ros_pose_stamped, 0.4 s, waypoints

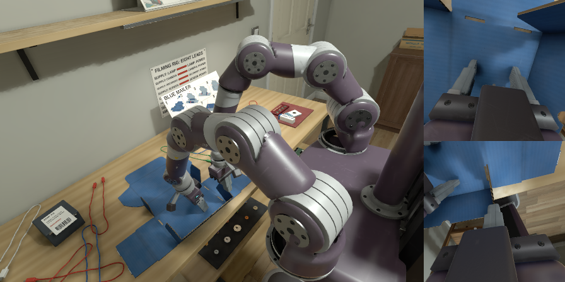R 367 -29 100, -10 -4 -99, -21 -97 6, 0. L 466 35 18, -7 -30 -95, -98 21 0, 65. Base. Camera 24 469 751, 50 -64 -58, -82 -56 -9
right_pose: {position: {x: 0.3671, y: -0.0291, z: 0.0997}, orientation: {x: 0.993, y: -0.109, z: -0.047, w: 0.027}}
right_gripper: {position: 0.0000}
left_pose: {position: {x: 0.4665, y: 0.0350, z: 0.0183}, orientation: {x: 0.619, y: -0.770, z: 0.097, w: 0.121}}
left_gripper: {position: 0.0654}
base: {forward: 0.0000, left: 0.0000, turn_left: 0.000}

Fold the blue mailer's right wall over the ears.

right_pose: {position: {x: 0.4026, y: -0.0362, z: 0.0858}, orientation: {x: 0.991, y: -0.109, z: -0.066, w: 0.036}}
left_pose: {position: {x: 0.4647, y: 0.0353, z: 0.0062}, orientation: {x: 0.620, y: -0.769, z: 0.095, w: 0.124}}
left_gripper: {position: 0.0657}
base: {forward: 0.0001, left: 0.0002, turn_left: 0.000}
